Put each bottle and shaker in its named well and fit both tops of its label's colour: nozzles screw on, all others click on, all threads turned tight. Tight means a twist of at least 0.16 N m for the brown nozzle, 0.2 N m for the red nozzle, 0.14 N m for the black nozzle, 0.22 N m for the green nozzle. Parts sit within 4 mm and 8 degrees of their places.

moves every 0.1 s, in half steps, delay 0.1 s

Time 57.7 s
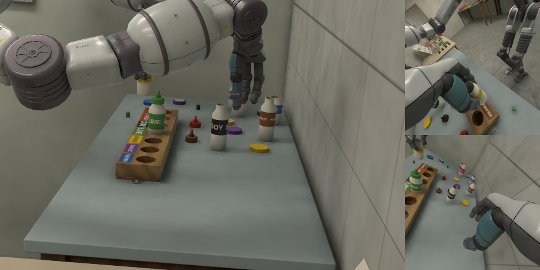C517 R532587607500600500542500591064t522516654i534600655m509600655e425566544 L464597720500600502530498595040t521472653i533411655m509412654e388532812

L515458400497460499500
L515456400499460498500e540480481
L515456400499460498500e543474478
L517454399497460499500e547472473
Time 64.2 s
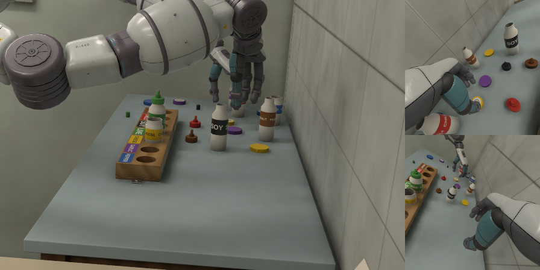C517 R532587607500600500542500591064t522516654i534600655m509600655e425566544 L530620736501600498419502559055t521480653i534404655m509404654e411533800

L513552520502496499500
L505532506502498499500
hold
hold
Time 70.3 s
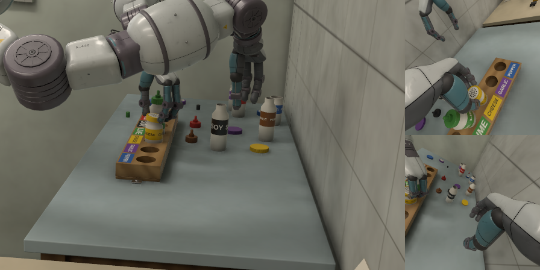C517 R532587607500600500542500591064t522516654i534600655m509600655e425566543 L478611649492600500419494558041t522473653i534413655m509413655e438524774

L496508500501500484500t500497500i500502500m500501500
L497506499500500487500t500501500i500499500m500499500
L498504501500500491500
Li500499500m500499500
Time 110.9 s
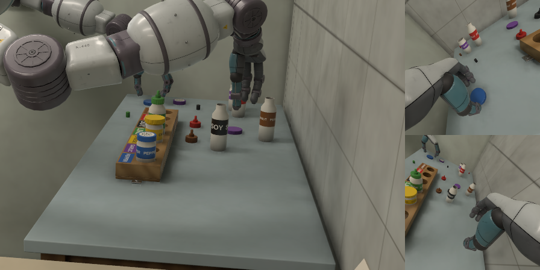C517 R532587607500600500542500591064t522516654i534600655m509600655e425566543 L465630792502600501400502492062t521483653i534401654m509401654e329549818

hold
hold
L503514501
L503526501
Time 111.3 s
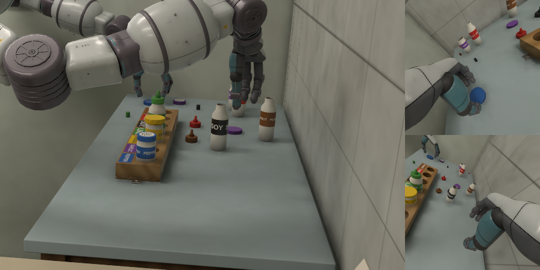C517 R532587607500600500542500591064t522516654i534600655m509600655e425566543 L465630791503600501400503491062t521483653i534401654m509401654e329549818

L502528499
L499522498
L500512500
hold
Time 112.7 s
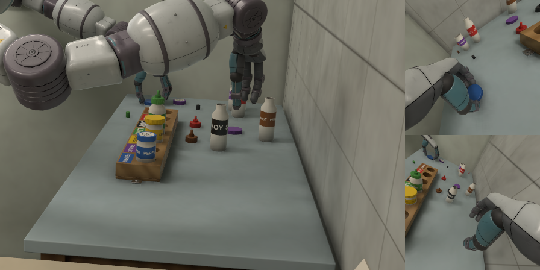C517 R532587607500600500542500591064t522516654i534600655m509600655e425566543 L465636791503600501400503492049t521476653i533406655m509406654e331549818

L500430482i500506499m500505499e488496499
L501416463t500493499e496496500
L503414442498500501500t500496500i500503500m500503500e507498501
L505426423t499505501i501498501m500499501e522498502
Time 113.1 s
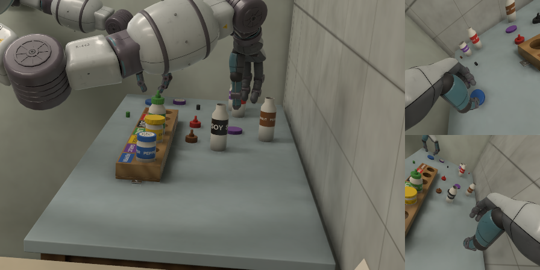C517 R532587607500600500542500591064t522516654i534600655m509600655e425566543 L465622788503600501400503491037t522468652i533411654m509410653e329549818

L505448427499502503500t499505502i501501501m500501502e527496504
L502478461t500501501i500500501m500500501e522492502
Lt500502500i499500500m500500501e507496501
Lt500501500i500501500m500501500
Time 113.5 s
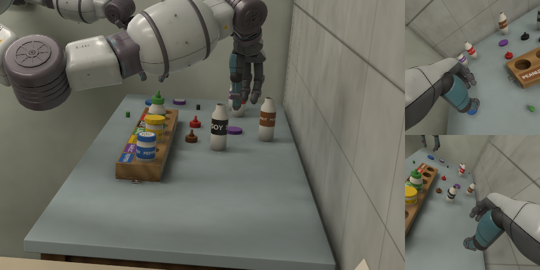C517 R532587607500600500542500591064t522516654i534600655m509600655e425566543 L466611774502600500400502492040t521471653i534412655m509411655e333548818

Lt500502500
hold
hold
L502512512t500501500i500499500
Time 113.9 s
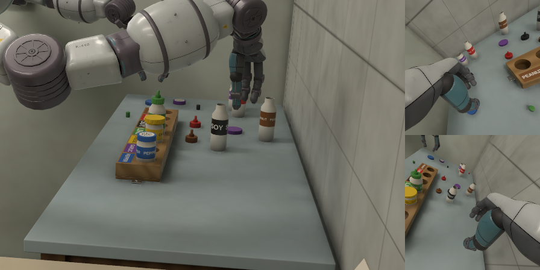C517 R532587607500600500542500591064t522516654i534600655m509600655e425566543 L466611775502600500400502492039t521472653i534412655m509412655e333548818

L501526529t500504500i500496500m500496500
L501540545t500508500i500492500m500493500
L502550555t500510500i500490500m500490500e484504499
L501558558501500497500t500509500i500492500m500492500e487508498
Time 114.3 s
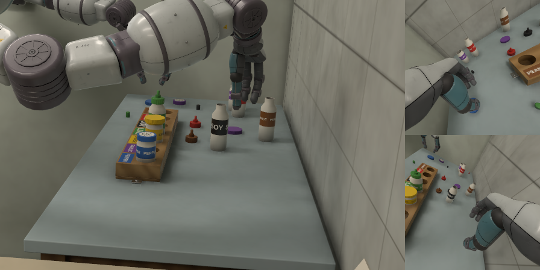C517 R532587607500600500542500591064t522516654i534600655m509600655e425566543 L466616780502600500400502492046t521475653i534409655m509409655e332548818

L503558553t500505500e495506498
L501548536
L501536520502500499500
L499520507
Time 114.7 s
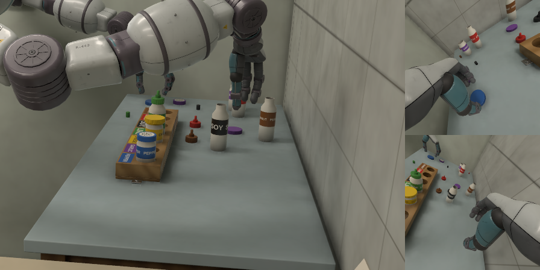C517 R532587607500600500542500591064t522516654i534600655m509600655e425566543 L467628791502600500400502492062t521483653i534401655m509401655e331548818

hold
hold
L500500500
L500504500
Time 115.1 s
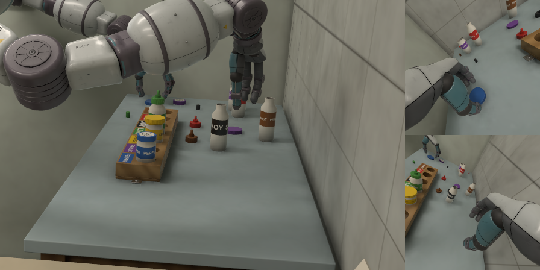C517 R532587607500600500542500591064t522516654i534600655m509600655e425566543 L467630792503600501400503492062t521483653i534401655m509401655e331548818

L500516500500498500500
L500526500
L501528502e504506500
L500522500
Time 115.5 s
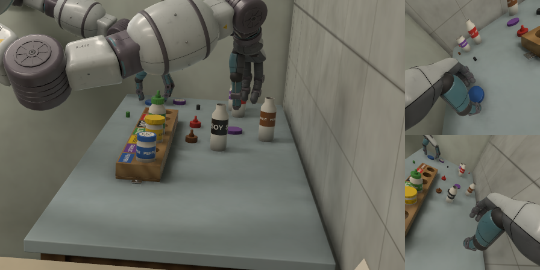C517 R532587607500600500542500591064t522516654i534600655m509600655e425566543 L467634792503600501400503491062t521483653i534401655m509401655e332548818

L500512500
hold
hold
Lt500497500i500502500m500502500
Lt500493500i500505500m500506500
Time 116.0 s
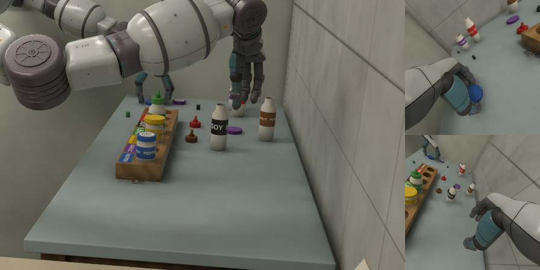C517 R532587607500600500542500591064t522516654i534600655m509600655e425566543 L467636792502600501400503491062t521483653i534401655m509401655e333549818

Lt500490500i500509500m500509500
Lt500489500i500505500m500506500
Lt501496500i500506500m500506500
Lt501499500i500501500m500502500
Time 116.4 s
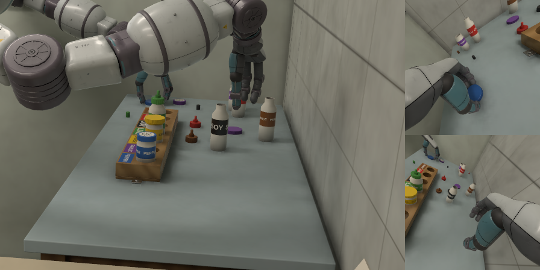C517 R532587607500600500542500591064t522516654i534600655m509600655e425566543 L467636791502600501400502491049t521478654i534408655m509408655e333549818

Lt501495499i499504499m500504498
Lt501489498i499505499m500505498
L500500500t501487498
L500482500i500505499m500505499
L500456496i500506499m500506499
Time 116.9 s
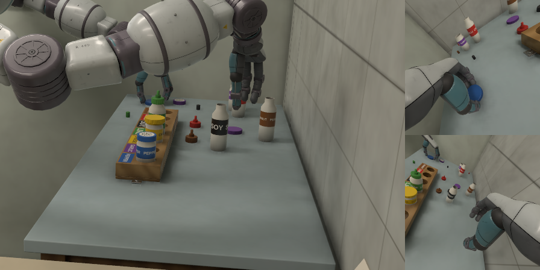C517 R532587607500600500542500591064t522516654i534600655m509600655e425566543 L467636792502600501400502491048t521477653i534409655m509409654e333549818

L500430482e484498499
L502414465498500501500i499506499e493502499
L503414442e503502501
L502424422e523494501
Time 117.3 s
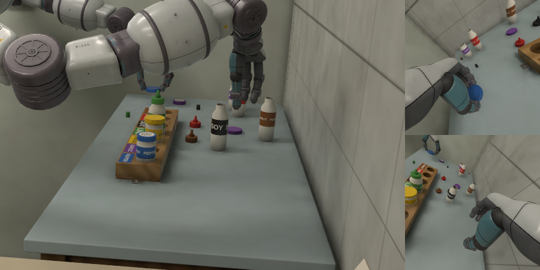C517 R532587607500600500542500591064t522516654i534600655m509600655e425566543 L467620787503600500400503491048t521477653i534410654m509409655e330549818

L504440408499500503500e536492504
L505454401e549492504
L505464393e556488504
L503472393498500501500e568482501
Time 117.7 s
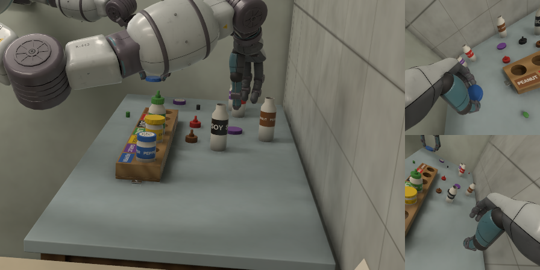C517 R532587607500600500542500591064t522516654i534600655m509600655e425566543 L468608767502600500400502491048t521477653i534410654m509410655e337547819

L503476390e577476500
L503480390499502503500e587474498
L503482390497502504500
L505480389
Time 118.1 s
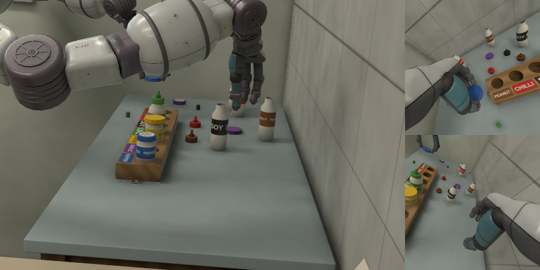C517 R532587607500600500542500591064t522516654i534600655m509600655e425566543 L469604746501600499400501491048t521477653i534410654m509410655e353543819

L503480388
L503480388499500503500
L503482390
L503482390498500501500e621452455
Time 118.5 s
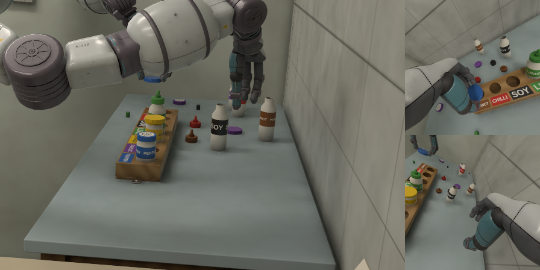C517 R532587607500600500542500591064t522516654i534600655m509600655e425566543 L470599720500600498400500491048t521477653i534410654m509410655e376534816

L503482390498500501500
L503480390
L503482388499502503500e615452426
L503480388e611454419
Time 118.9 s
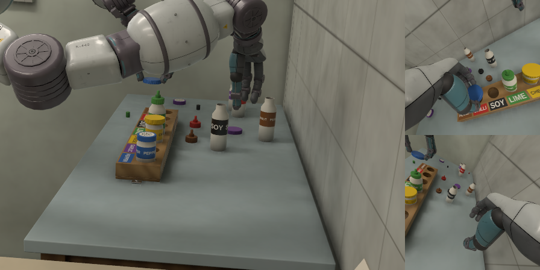C517 R532587607500600500542500591064t522516654i534600655m509600655e425566543 L471595696499600497400499491048t521477653i534410654m509410655e402524805

L503480390498500501500e603454412
L503482390e598458406
L503480390498500501500e590462404
L503478388e584468397
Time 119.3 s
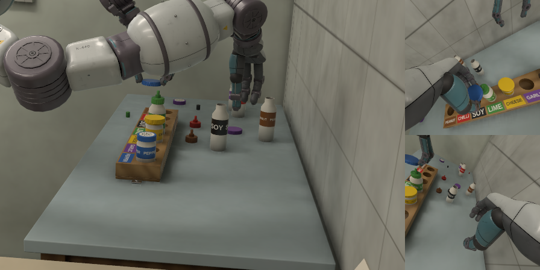C517 R532587607500600500542500591064t522516654i534600655m509600655e426567543 L473591672499600496400498491048t521477653i534410654m509410655e425514787

L501482389498500501500e576470395
L502484391e568476397
L505482389498500501500e560474394
L505486389496500502500e553480394
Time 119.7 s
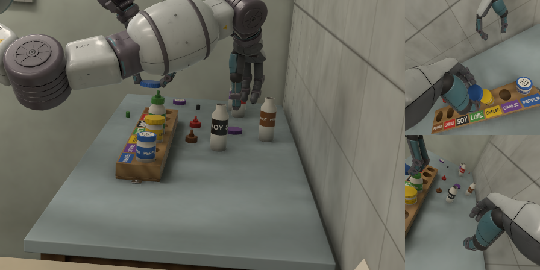C517 R532587607500600500542500591064t522516654i534600655m509600655e425566543 L474587648498600495400497491048t521477653i534410654m509410655e442508765

L503498388e549492391
L502508391e545502387
L503528397e541512393
L504546408498502501500e532524402
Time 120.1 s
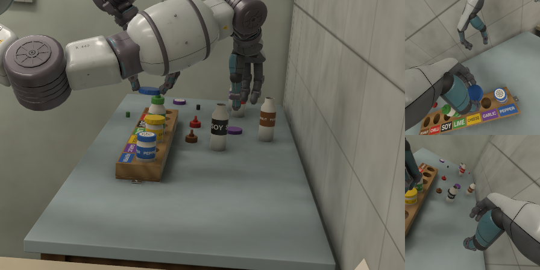C517 R532587607500600500542500591064t522516654i534600655m509600655e425566543 L475587625497600494400496491048t521477653i534410654m509410655e454505741

L501570429e526536421
L501582454498500501500
L502572478
L502556495
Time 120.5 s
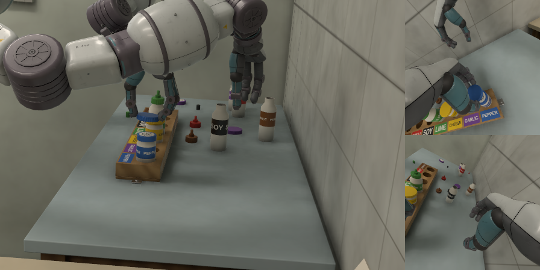C517 R532587607500600500542500591064t522516654i534600655m509600655e425566543 L476601611495600494400495491048t521477653i534410654m509410655e460512723

L500530500
hold
hold
hold
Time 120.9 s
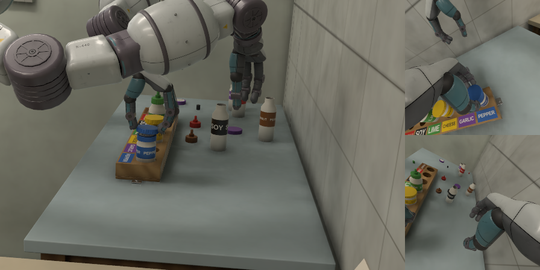C517 R532587607500600500542500591064t522516654i534600655m509600655e425566543 L476607610496600494400495491048t521477653i534410654m509410655e461518722

L501506502498500501500
L502510504499502503500t500488498e499500507
L498512501e500502500
L496512497500500500500e502504495
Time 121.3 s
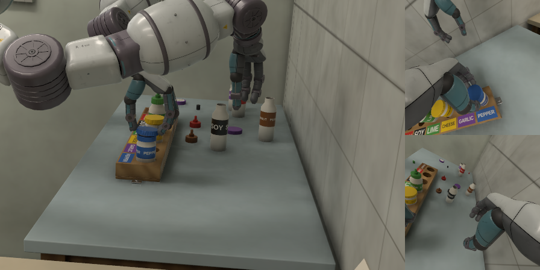C517 R532587607500600500542500591064t522516654i534600655m509600655e425566543 L476608611495600493400494492048t521477653i534410654m509409655e461518722

L495512496504500495500
L496508497508500489500t500491499i500504500m500504499
L498504496508500489500t500497500i500501500m500502500
L497504499507500492500t500501500i500499500m500499500
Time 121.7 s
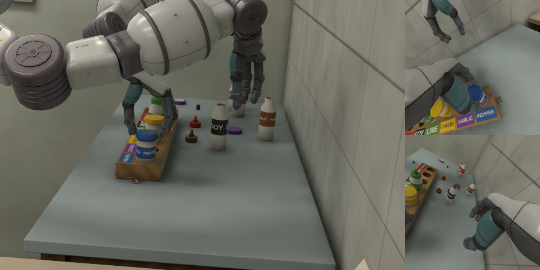C517 R532587607500600500542500591064t522516654i534600655m509600655e425566543 L475610610499600497400499492048t521477653i534409655m509409655e462518719

L497502499504500495500
L500502500t500501500i500499500m500499500
Li500499500m500499500
Lt500503500i500497500m500497500
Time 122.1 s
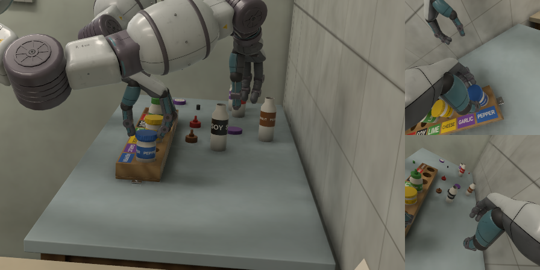C517 R532587607500600500542500591064t522516654i534600655m509600655e425566543 L475611610502600499400502492051t521479653i534408655m509408655e462518716

Lt500505500i500495500m500494500
Lt501504500
Lt501501500i500497500
L500496500t501499500
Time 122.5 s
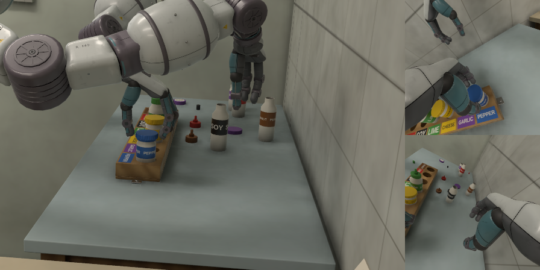C517 R532587607500600500542500591064t522516654i534600655m509600655e425566543 L475611610502600499400502492060t521483653i534404655m509402655e462518716

L500488500
L500484500
L499484498t500499500i499501500m500501500
L497488499t500496500i499504500m500505500
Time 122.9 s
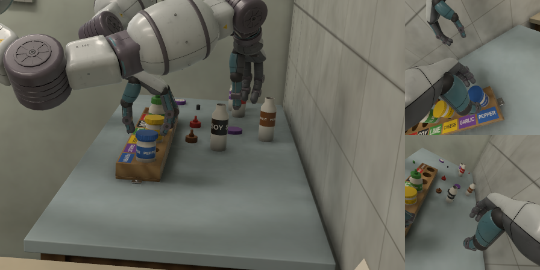C517 R532587607500600500542500591064t522516654i534600655m509600655e425566543 L475608610502600499400502492060t521482653i534403655m509402655e462517716

L500492500t500492500i500508500m500508500
L500496500t500490500i500510500m500510500
Lt500489500i500511500m500511500
Lt500490500i500511500m500511500
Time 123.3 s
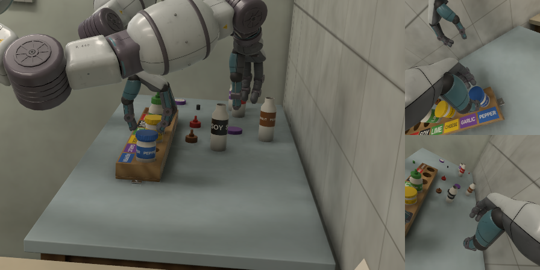C517 R532587607500600500542500591064t522516654i534600655m509600655e425566543 L475607610502600499400502492043t522474653i534412655m509411655e462516717

Lt500490500i500505500m500506500
Lt500497500i500505500m500506500
Lt500497500i500503500
Lt500501500i500501500m500501500
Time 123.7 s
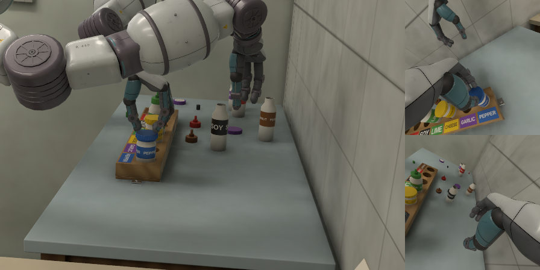C517 R532587607500600500542500591064t522516654i534600655m509600655e425566543 L475607610502600499400502492025t522465653i534420655m509420655e462516717

Lt500494499i500503499m499503499
L500504500t500499500i500501500m500500499e499494494
L500508500t500498500i500501500m500501500
L500514500t500496499i500503500m500502499
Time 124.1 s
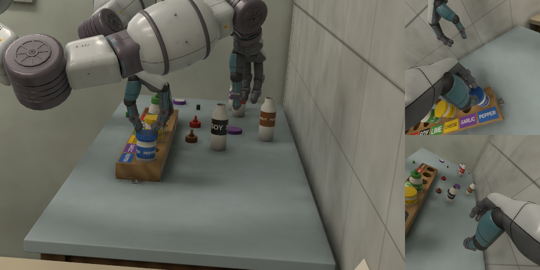C517 R532587607500600500542500591064t522516654i534600655m509600655e425566543 L475607610502600499400502492020t522462653i534422654m509422654e462516716

L501522502t500499500i500499500m500499500
L501528502i500499500m500499500
L501532502m500498501
L501538502502500499500t500501501
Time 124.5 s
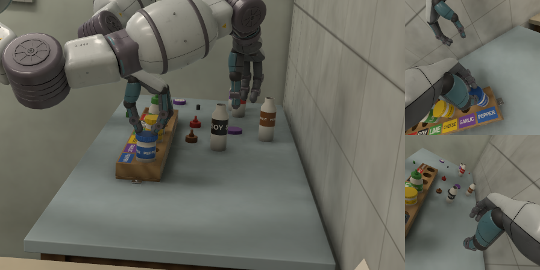C517 R532586607500600500542500591064t522516654i534600655m509600655e425566543 L475608610502600499400502492018t521461652i533423654m509422654e462517716

L501540502
L503542501t501498500i500501500m500501500
L504542503t501496499i500502499m500503499
L504528503
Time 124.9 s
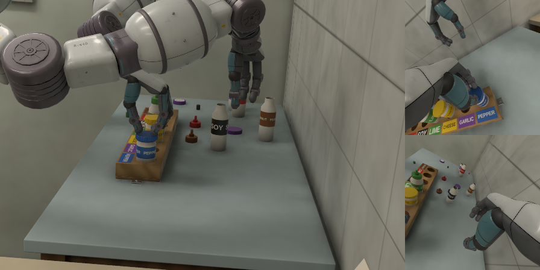C517 R531586607500600500542500591064t522516654i534600655m509600655e425566543 L475608610502600498400502492018t521461652i533423654m509422654e462517716

L502504504i500502500e499492494
L503482501t501495499i500503500e497476499
L502458499t500495499i500502500m500501500
L498456501t499505502i500498501m500497502
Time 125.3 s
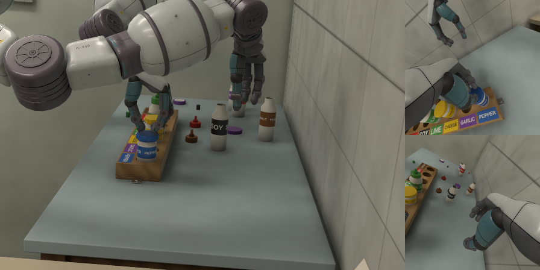C517 R533587607500600500542500591064t522516654i534600655m509600655e425566543 L476606610502600499400502492012t522457651i533425654m509425653e462515716

L496476502i500497501
L500494500m500497501
hold
hold
